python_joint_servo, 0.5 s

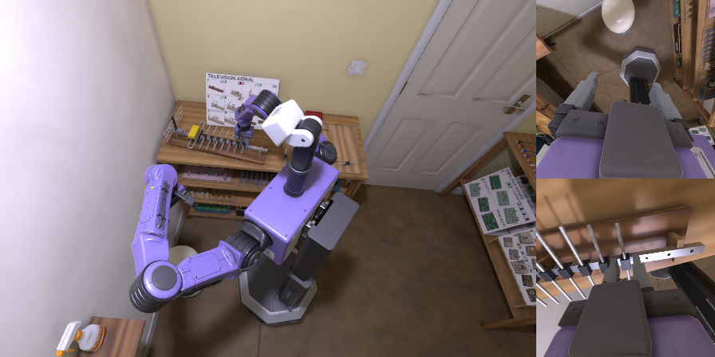R joints 125 -10 -19 95 48 -45 45, 522 -310 87, 0 0 -100, -91 -41 0, 26. L joints 170 53 27 127 -24 -94 73, 380 250 323, 0 0 -100, 0 -100 0, 94. Torso joints 786. Base. Camera -123 451 1233, 29 -47 -83, -80 -59 6
right.servo_j([2.182, -0.182, -0.333, 1.651, 0.836, -0.783, 0.778])
right.gripper.move(0.026)
left.servo_j([2.961, 0.924, 0.471, 2.208, -0.424, -1.644, 1.280])
left.gripper.move(0.094)
torso.move(0.786)
base.move(0.000, 0.000, 0.000)

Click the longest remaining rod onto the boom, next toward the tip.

right.servo_j([2.378, -0.134, -0.415, 1.954, 0.875, -0.716, 0.683])
left.servo_j([2.960, 0.920, 0.474, 2.206, -0.420, -1.645, 1.281])
